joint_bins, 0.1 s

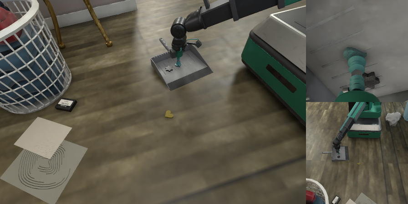R joints 33 63 103 83 0 -64 -33, 552 -321 19, 0 0 -100, 0 100 0, 40. Torso joints 10. Camera 801 295 579, -8 -60 -80, -96 26 -10

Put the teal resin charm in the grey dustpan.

123 131 126 126 128 125 133 255 128
